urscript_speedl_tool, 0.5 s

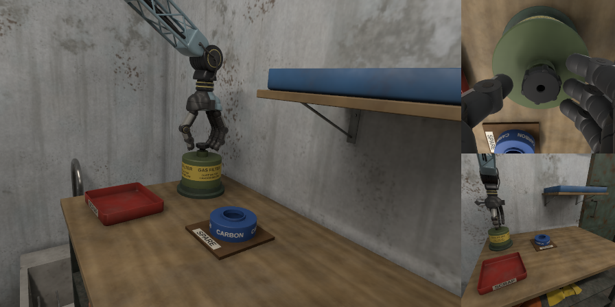R -85 206 962, -1 100 0, 85 1 52, 58, tips 0 -42 176, 30 39 178, 0 40 178, -30 40 178. Camera 379, 2 24 97, 100 -6 0

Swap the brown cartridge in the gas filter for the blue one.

speedl(in_tool([0.002, 0.003, -0.001, 0.00, 0.00, 1.71]), a=5)
rq_move(157)
set_thumb([0.000, 0.000, 0.000])
set_index([0.000, 0.000, 0.000])
set_middle([0.000, 0.000, 0.000])
set_ring([0.000, 0.000, 0.000])
